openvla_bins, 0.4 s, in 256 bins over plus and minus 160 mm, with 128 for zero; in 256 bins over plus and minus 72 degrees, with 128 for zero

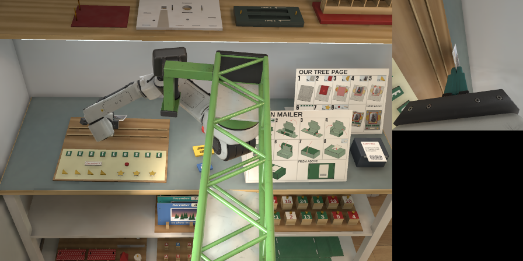R -362 -43 1906, -3 -18 98, 2 -98 -18, 1. Base. Camera 2225, 3 -72 -69

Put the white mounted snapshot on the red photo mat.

172 107 123 112 128 128 1 128 128 128
